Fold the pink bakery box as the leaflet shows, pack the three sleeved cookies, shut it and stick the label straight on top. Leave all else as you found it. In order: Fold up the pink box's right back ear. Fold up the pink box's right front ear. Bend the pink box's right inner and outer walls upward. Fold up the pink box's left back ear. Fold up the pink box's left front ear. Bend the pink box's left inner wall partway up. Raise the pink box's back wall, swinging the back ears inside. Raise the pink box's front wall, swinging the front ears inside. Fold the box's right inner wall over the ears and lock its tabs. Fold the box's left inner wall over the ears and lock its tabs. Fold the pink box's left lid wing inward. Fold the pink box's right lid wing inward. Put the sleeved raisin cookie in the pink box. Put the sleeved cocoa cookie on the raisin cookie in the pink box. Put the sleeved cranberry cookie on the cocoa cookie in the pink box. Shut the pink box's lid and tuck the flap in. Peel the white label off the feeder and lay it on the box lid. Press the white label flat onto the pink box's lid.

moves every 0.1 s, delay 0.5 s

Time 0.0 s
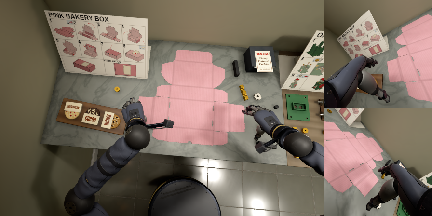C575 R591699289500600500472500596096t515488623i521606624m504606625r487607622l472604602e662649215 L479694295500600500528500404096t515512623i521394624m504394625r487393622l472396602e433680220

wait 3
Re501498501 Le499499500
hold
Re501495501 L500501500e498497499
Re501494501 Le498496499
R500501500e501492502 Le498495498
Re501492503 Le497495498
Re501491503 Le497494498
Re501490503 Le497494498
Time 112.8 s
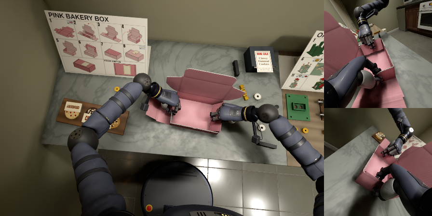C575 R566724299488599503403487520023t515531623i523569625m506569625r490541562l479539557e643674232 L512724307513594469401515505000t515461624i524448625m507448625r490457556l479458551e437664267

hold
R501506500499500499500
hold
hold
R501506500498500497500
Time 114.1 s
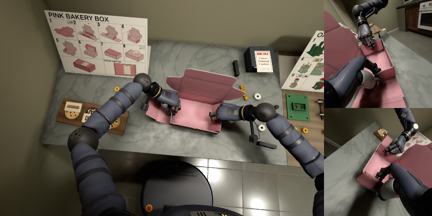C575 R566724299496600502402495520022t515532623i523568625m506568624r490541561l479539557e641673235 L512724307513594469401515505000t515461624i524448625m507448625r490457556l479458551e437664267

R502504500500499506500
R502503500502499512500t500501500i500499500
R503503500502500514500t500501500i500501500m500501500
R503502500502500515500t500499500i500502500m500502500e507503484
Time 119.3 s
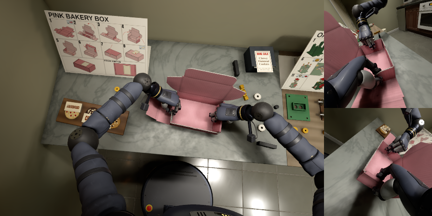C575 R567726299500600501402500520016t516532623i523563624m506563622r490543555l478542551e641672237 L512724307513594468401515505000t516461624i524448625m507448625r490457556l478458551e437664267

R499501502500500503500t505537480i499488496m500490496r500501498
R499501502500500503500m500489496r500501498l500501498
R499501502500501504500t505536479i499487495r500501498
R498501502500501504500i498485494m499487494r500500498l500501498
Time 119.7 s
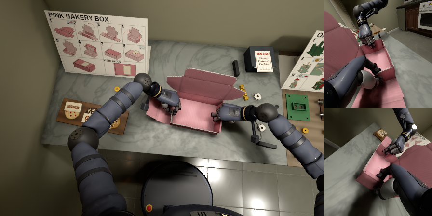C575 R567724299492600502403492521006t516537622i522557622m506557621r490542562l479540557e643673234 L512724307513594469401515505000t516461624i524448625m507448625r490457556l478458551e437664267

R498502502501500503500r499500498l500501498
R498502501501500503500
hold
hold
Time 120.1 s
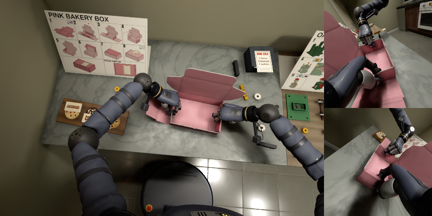C575 R568724299488599503403488520003t516539622i523557623m507557622r490543559l478541554e643673233 L512724308513594469401515505000t516461624i524448625m507448625r490457556l478458551e437664267

R498504501499500502500t504532482i498486493m498488493r500500499
R498507500t503526487i498490495m498491495
R498511500500500500500t502522490i499492497m499493497
R498514500499500497500t502519492i499494498m500494498
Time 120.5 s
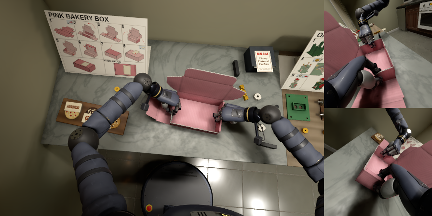C575 R568724299484599504404483521003t516539622i523557624m507557622r489543557l478542551e644673231 L512724308513594469401515505000t516461624i524448625m507448625r490457556l478458551e437664267

R498516500497500495500t501517493i499495498m500496499
R498518500496500493500t501516494i499495498m500497499
R498520499496500492500t501514495i499496499
R498521499496500492500m500497499
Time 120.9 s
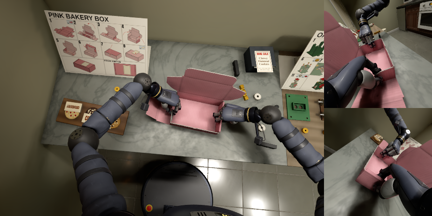C575 R568724299482598504404482521004t516539622i523557623m506557622r489544556l478542551e644674230 L512724308513594469401515505000t516461624i524448625m507448625r490457556l478458551e437664267

R499522499496500493500t500513495i499496499
R499523499495500493500m499498499
R499523498494500492500t500512496
R500523498494500492500i500497499
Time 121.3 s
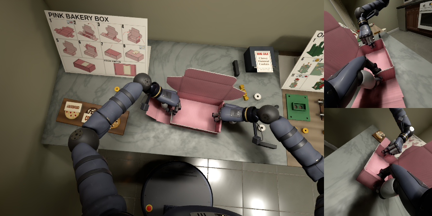C575 R568725299490599504403489521005t517539622i523558623m506558623r489544555l478542551e643673232 L512724307513594469401515505000t515461624i524448625m507448625r490457556l478458551e437664268

hold
Rt500510497i500498499m500499500r500500502 Lt501484494
R502521498496500500500t500504499i500499500r500500501
Rt500500499i500501500m500501500
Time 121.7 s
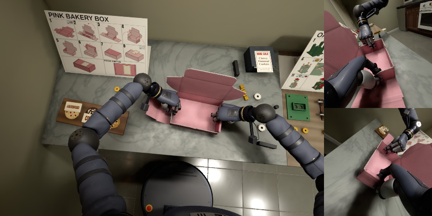C575 R568726299499600503402498521005t517538622i522557624m506558622r490543554l478542551e642673235 L512724307513594468401515505000t515461624i524448625m507448625r490457556l478458551e437664268

R502520498496500501500t500499499i500503500m500503500
Rt500499499i500505500m500505500r500500501
R504518497496501502500t500500499r500501502
R505516497r500501503
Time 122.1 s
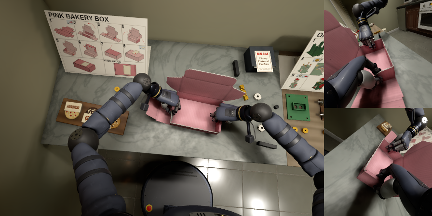C575 R567726299504600503402504521006t516536623i523557623m506557622r490543553l478542551e641672237 L512724307513594468401515505000t515461624i524448625m507448625r490457556l478458551e437664268

R505507497496500502500e503498499
R504499497496500502500r499501504
R502499498t501503500
Rt500501500m500499500
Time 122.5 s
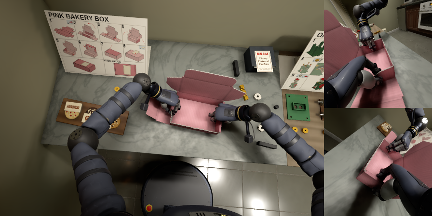C575 R566727300503600503402503520014t516531623i523559623m506560622r490542551l478542551e640673237 L512724308513594468401515505000t516461624i524448625m507448625r490457556l478458551e437664267

R500501500t500498501i500502501m500501501r500498503l500499501
Rt499496501i500503501m500502502r500498505
Rt498499502i501501502m501501503r501497512l501497508 Lt500487495i499505498m499507496
Rt499502501i501499501m501499502r501498510 Lt500496499i500502500m500503499
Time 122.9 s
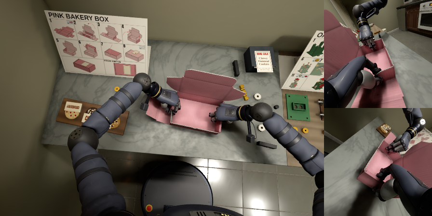C575 R567726299501600501402501520015t516532622i523561623m506562622r490543554l478542551e641672237 L512724308513594468401515505000t516461624i524448625m507448625r490457556l479458550e437664267

R501502501i501497501m500497501 Lt500501500i500499500m500499500l500500501
Rt500504499i500499499m500499499r500501504 Lt500502500i500498500m500498500l500500501
R501504502t501509498i499496499m500496499r499501501l501500499 L500506499499500502500t500503500i500497500m500497500l500500501
Rt501515496i499493498m500494498r499501498l501500497 L499490499505502503500t500504500i500496500m500496500l499500500
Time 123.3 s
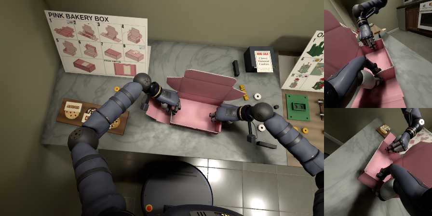C575 R567726298501600500402500521019t516530623i523564624m506563624r490541557l477541553e642672237 L512724308513594468401515505000t516461624i524448625m507448625r490457556l479458550e437664267

R501503502t501516495i499492498m500493497r500500497 L499472499511504503500t500512500i500487500m500487500r500502504l500501502
Rt499496501i501502501m500502501r500499503l500500502 L497461500514504503500t500520500i500479500m500480500r500501503l501502505
R500502500t499494501i501504501m500504502l500500502 L492461502515504503500t500515500m500483500r500502507l501501504
Rt499494501m500504502r500499505 L483467506514504502500r500500504l500501505e479478495
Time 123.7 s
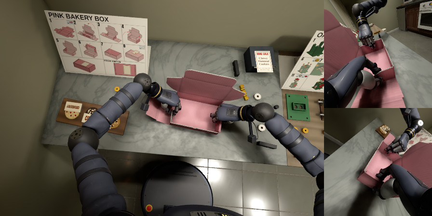C575 R567725298500600501402500521013t515534624i524561625m506561625r491540563l478539559e642672236 L512724307512594469401515505002t515463624i524446625m507446625r490457556l479458550e437664267

Rt499497501m500502501r500500504l500500501 L474475509512504501500r500500504l500501504
Rt500500501i499500500m500500499r500501504 L463485512507502500500m499499500r500500502l500501504
Rt500501500i500499500m500499500r500501504 L456493512502501498500r500500502l500500502
Ri500499500r500501505 L453497512500500496500
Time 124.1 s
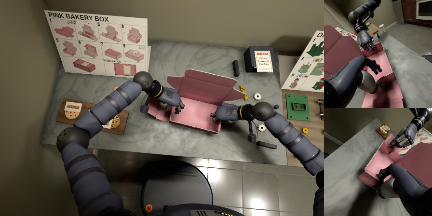C575 R567725299500600500402500521009t516536624i524559625m506559624r490540562l479539558e642671237 L511712308507599484401509512034t515478624i524429626m507429625r490458559l479460554e430659266

Rr500501505 L452499512499500495500r500501501
R500504500499500500500 L451499513499500496500r500501501
L455499512499500496500e491493493
L472499508
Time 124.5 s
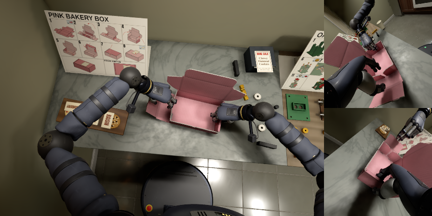C575 R567725299500600501402500521015t515531625i524562625m506562625r490539564l478539560e642671237 L501703311505600499402505517044t515483624i524424626m507423625r490459564l478461558e421651263

Rr499502504
hold
hold
hold
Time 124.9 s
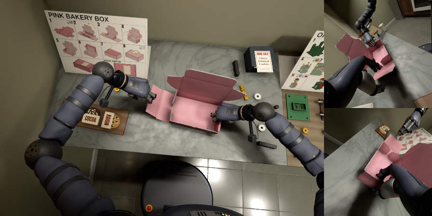C575 R567725299500600501402500521014t515532625i524561625m506561626r490540566l478539560e642671236 L480702316512599498402512517044t515483624i524424626m506423625r490460565l478461559e415649256

R499502501499501500500r500501503
R498500502499503500500t500505500i500496500m500495500r500500501
R498500502i500495500m500494500r500499500
Rt500506500i500495500m500494500r500499499
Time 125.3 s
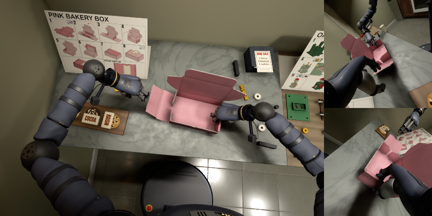C575 R567725299500600501402500521013t515533625i524561625m506561626r490540566l478539560e642671236 L473701318514599498402514517044t515483624i524424626m506423625r490460566l478461559e413647255

Rt500500499i500495500m500499499
Rt501506498i499498499m500497498
Rt501514496i498496498m499494497r500500497l501500498
Rt502520493i498493497m499491496
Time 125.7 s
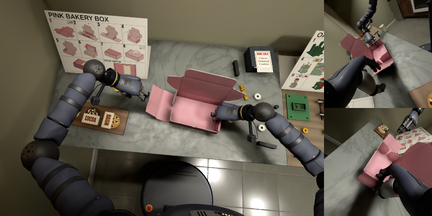C575 R567724299500600501403499524009t515534625i524559625m506558626r490541567l478539560e642671236 L473701318514599498402514517044t515483624i524424626m506423625r490460566l478461559e413647255

Rt502520493i498492497m499490496r500500497l501501497
Ri499491496m499490495r500500497
Rr500500497l501500498
R500500501r500500497l500500498 L499500499
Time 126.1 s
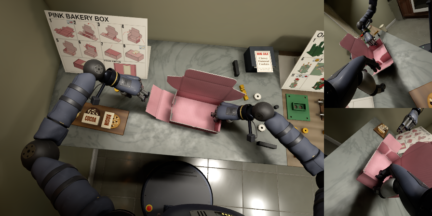C575 R567724299500600500403500524007t515535625i524556626m507556625r490540566l478539560e642671237 L473701318514599498402514517044t515483624i524424626m506423625r490460566l478461559e413647255

R500500503500497500500i498492497r500500497l500500498 L499500493500497500500
R500500505500494500500 L498500486500494500500
R500500506500493500500r500501497l500501498 L497500483500493500500
R500500507500493500500 L497500483500493500500
R501500507500493500500 L497500483500493500500
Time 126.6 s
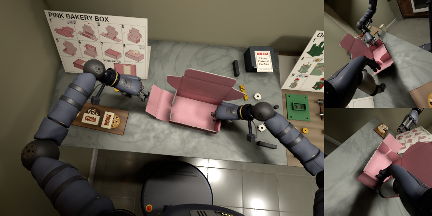C575 R567725299500600500403500524005t515536625i524556625m506556625r490540562l479540556e642671237 L473701318514599498402514517044t515483624i524424626m506423625r490460566l478461559e413647255

R501500507500493500500i498491497m500491496r500501498l500501498 L498500484500493499500
L499500490
R500500501
Rt501519493r500502499
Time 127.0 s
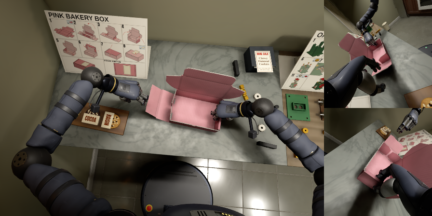C575 R567725302500600500401500516005t515536625i524556625m505556625r490540558l478540553e640671239 L472701312513599499401513509044t515483624i524424626m506423625r490460566l478461559e409646250

hold
hold
hold
R500499499 L500500499
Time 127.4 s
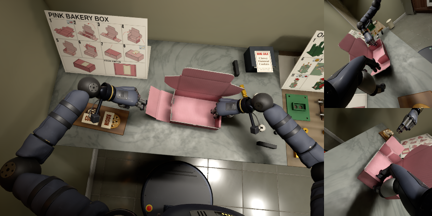C575 R567725304500600500400500508005t515536625i523557625m506555625r490541556l478542551e638671242 L472701307514599500401514501044t515483624i524424626m506423625r490460566l478461559e405643243

R500499498
hold
hold
hold
R500501500500502500500t500512496i499494498m500495498 L500512506499502498500
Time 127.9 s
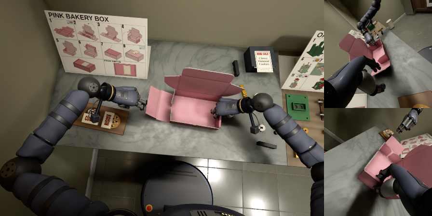C575 R567725304500600500400500508005t515536625i523556625m506555625r490543556l478542551e638671242 L472701307514599500401514502044t515483624i524424626m506423625r490460566l478461559e405643243

R500503500500504500500t500502500i500499500m500499500 L501525514499504495500
R500504500500505500500t500499500i500501500m500501500 L503531517500505494500
R500504500500505500500t500498500i500503500m500502500 L503530518500505494500
R501504500t500497500i500504500m500503500 L503530517500505494500
R501501500500501500500 L505527515500504494500
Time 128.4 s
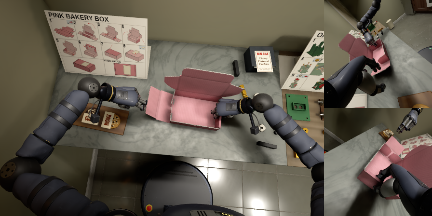C575 R567724304500600500400500508005t515536625i523556625m506555625r490543556l478542551e638671242 L472701307514599500401514502044t515483624i524424626m506423625r490460566l478461559e404643243

R500500500i500501500 L514518507499503493500e518514514
Rt500501499 L524507499499501492500i500499500
L530502496499500492500m500497501
Rt500504499 L532500494499500491500
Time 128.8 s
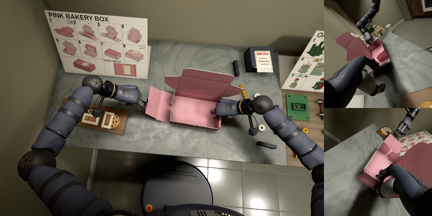C575 R567725303500600500401500515009t515534625i524558626m506557626r490543556l478542551e639671241 L473713313522597498403522508044t515483624i524424626m506423625r490460566l478461559e412652249

Rt501505499 L535493494498500488500m501496501
L537486494498500486500
Rt501506499 L536485494498501484500
Rt500506499 L533488495498502484500t500501500i500499500e514513503
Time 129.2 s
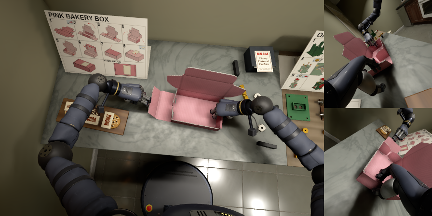C575 R567726303500600500401500516016t515529625i524561626m506559626r490543556l478542551e639672240 L478720317533594496406533512043t515483624i524424626m506425624r490460566l478461559e419659255

Rt500505499 L526494496498501484500i500498500m499501500
Rt500504499 L520499498497501485500
Rt500504499 L517504498497501485500
L516504498498501487500t500503501i499496500m500498500
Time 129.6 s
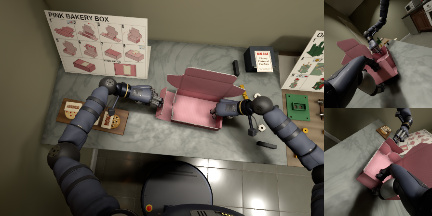C575 R567726303500600500401500516015t515530625i524560626m506559626r490543556l478542551e639672240 L493717315549587494414549511045t515483624i524424625m507422626r490460566l478461559e423664254

Rt500503499 L514504498500501497500t500503500i500497500m500496500
L513503498501501507500t500502500i500499500
Rt500502499 L512502497502500512500m500498500
Rt500501499 L510502498503499513500t500499500
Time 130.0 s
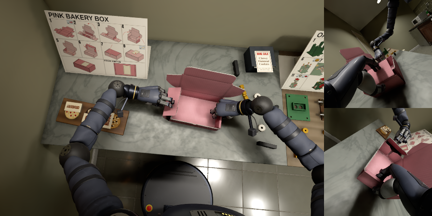C575 R567726303500600500401500516012t516533625i524560626m506559626r490543556l478542551e639672240 L505714313568573490428568511046t515483624i524423625m506422626r490460566l478461559e430671255

L507503498503500515500t500493500i500503500m500504500l501500500
L506504499502500516500t501484498i499507499m500508498r500500497l501500498
Rt499500500 L505505499503500517500t502476495i499512498m500513497
L505505499503500518500t501487497i499506499m500508498r500500497l501500497
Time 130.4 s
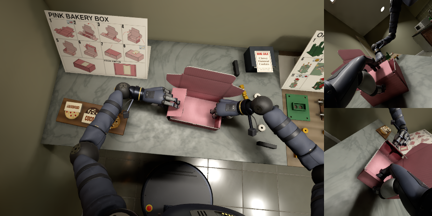C575 R567726304500600500401500516011t516534624i524560626m506559626r490543556l478542551e639672240 L512715312572568488432573511052t515486624i524419625m506419625r490460566l478461559e435674256

L504504499503500517500t500495499i500504500m500505500r500500497
Rt500502500 L503504500503500515500t499501501i501499501m500500501l500500498
L503506500502500515500t499500501i501500501m500501502r500499498l500499499
L503507499502500514500t499498500i500502500m500502501r499499500
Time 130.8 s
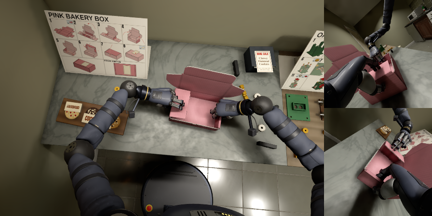C575 R567726303500600500401500516011t516534624i524560626m506559626r490543556l478542551e639672240 L515717312556583491418556513044t515481624i524423625m506421625r490460565l479461559e431670258

Rt501503500 L500507500501500508500t500496500m500504500
L496507500500500502500t501495499r500500502l500500501
L494508501500500498500i500502500
L494508501i500502500m500503500
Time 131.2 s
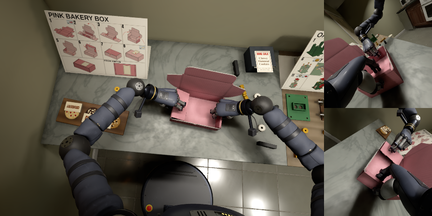C575 R567726303500600500401500516014t515531624i524560626m506559626r490543556l478542551e639672240 L515719312534594495407534515031t516474623i523428625m506428624r490460561l479461556e430665261

Rt501503499 L495506501t500498500i500502500
L497504500t500498500i500502500l500500501
L497503500500500501500t500497500i500503500m500503500
L497503500500500502500t500496499m500504499
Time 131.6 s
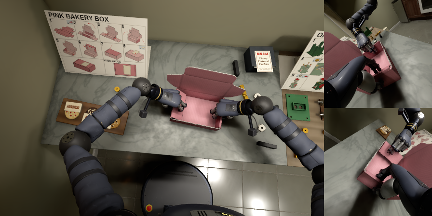C575 R567726303500600500401500516013t515532625i524560626m506559626r490543556l478542551e639672240 L515722312521598496404522516027t515472623i523430625m506429625r490459561l479460556e431663264

Rt500499500 L497503500t500495499i500504499m500505499l501500500
L497504500499500501500t500494499i499505499m500505499l501500499
Rm500501500r500499502l500499501 L497504500499500501500t501493498i499505499m500506498r500500499
Rr500498507l501498505 Lt501491498i499506499m500506498l500500499
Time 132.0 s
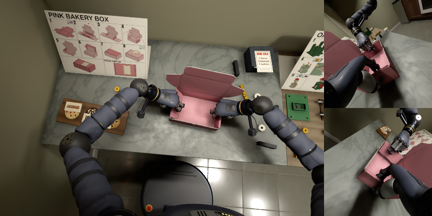C575 R567726303500600500401500516011t516534624i524560626m506559626r490543556l478542551e639672240 L514724312523597497404523516023t516470623i523431625m506431625r490459562l479460556e431664263

Rr500499505l500499504 Lt501490497m500506498
Rr500499504 Lt501489497i500506499m499507498
Rm500500499r500500503l500500502 Lt501488497i500507499m499508498
Rr500499504 Lt501487496i499508498r500500499l500500499
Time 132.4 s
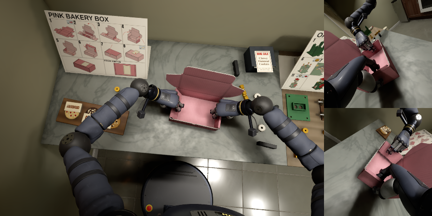C575 R567726303500600500401500516012t516533624i524560626m506559626r490543556l478542551e639672240 L513724312521598497404521516020t515467623i523433625m506433625r490459562l479460557e431663263

Rr499499505 Lt502485495i499509497m500509497
Rr499500505l501500501 Lt502484494i499509497m500510496
Rr500500505
Rl501500501 Lt502482494i499510497m499511496r500500499
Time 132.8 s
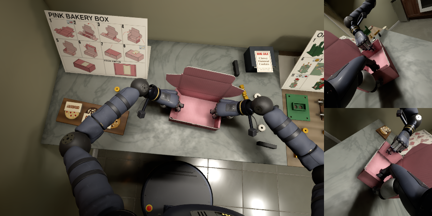C575 R567725303500600501401500516013t516533624i524560626m506560626r490541560l478540555e639672240 L513724312520598497403521516017t515466623i523434625m506434625r490459562l479460556e431663263

Rl500499501 L498503502499501499500t501491497i499505498m500505498
L499502504499502498500t500501500i499500500m501500500r500500501
L500502506499503496500t500502500i500498500m500498500r500500501
L501502507499503496500t499502500i500498500m500498500
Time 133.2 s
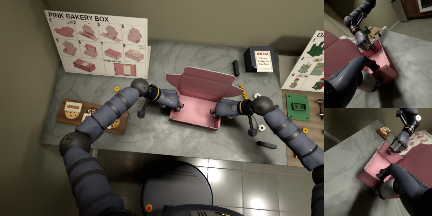C575 R567725303500600501401499516012t516533624i524560626m506560625r490540563l478540557e639671240 L513724312520598497403521516016t515465623i523435625m506435625r490458561l478460555e431663263

Rr499501502 L501502506499502498500t501488497i500507499m499508498r500501504l501501504
L501502504500501500500t503471489i498516496m499517494r500501502l501500502
L500503502500501502500t505460479i497522492m499522490r500500499l500499499
Rr500501501 L500503501500500503500l500500498
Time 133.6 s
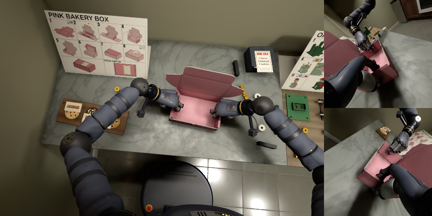C575 R567725303500600501401499516012t516533624i524560626m506560625r490540565l478539558e639671240 L513724312521598496404521518017t516466623i523434625m507434625r490458560l478460555e431663264

L500504501t505461478i498520492m499519491r500499497l500500498
L499504501499500502500l500499498e500496503
L499504501499500502500r499499498l501499498
L499504501499499502500r499500498l500499498
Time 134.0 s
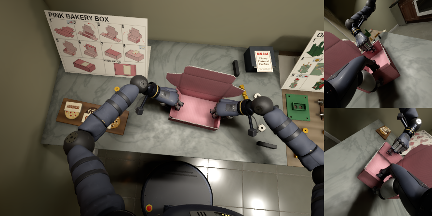C575 R567725303500600501401499516012t516533624i524560626m506560625r490540565l478539558e639671240 L513724314524597496405524521016t516466623i524435625m506435625r490459562l479461557e433664265

Rr501500501 L499504501500499502500
Lt504464479l500500498
L499504500499500500500
hold
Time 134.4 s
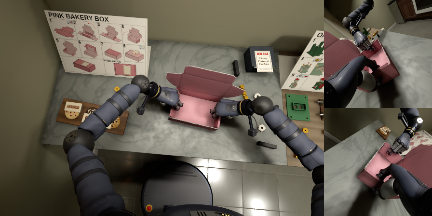C575 R567725303500600501401500516012t516533624i524560626m506560625r490541565l478539558e639671240 L513724314520598497404520521011t516463623i524437625m508437624r490457559l479460554e433663266

hold
L499504500498500498500t502480492i498510497m498510496
Rr499499501 Lt499497500i498501500m498502500r501504508l501502508
Lt501480493i497509497m498510496r501503506l501502506
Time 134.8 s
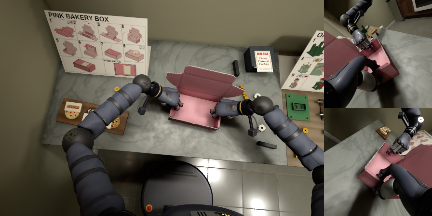C575 R567725303500600501401499516012t516533624i524560626m506560625r490541564l478539558e639671240 L513724315516599498404516521010t517463622i525438624m508437624r489456558l478459553e433662267

L499505499499499501500t504465482i497518493m499518491r500501503l500500502
L500507500499500502500t505461477i497522491m499522488r500499499l500499498
L500508500499500502500r500499498
L500508499499500502500t505462478m498520490r500499498l501499498
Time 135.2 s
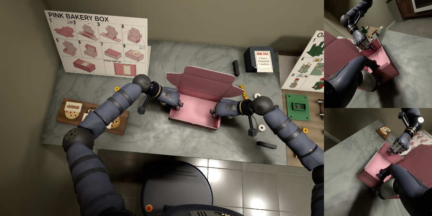C575 R567725303500600501401500516012t516533624i524560626m506560625r491541564l478539558e639671240 L513724314517598497404518522011t517463622i525437625m507437625r489456558l478459552e433662267

L499508499499500502500i496519492r500499498l501499498
Rr500500501 L499508499l500499498
hold
Lr500501498l500500498
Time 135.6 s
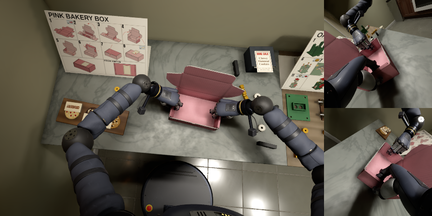C575 R567725303500600501401500516012t516533624i524560626m506560625r490540564l478539558e639671240 L513724315516599498404516522008t516462623i524439625m508439625r490458559l478460555e433662267

hold
Lt504465480i498517493m495517491l500499498
L499507500498499497500t503470485i498514495m495514493
L498507501497499495500t502474488i498511496m496513494
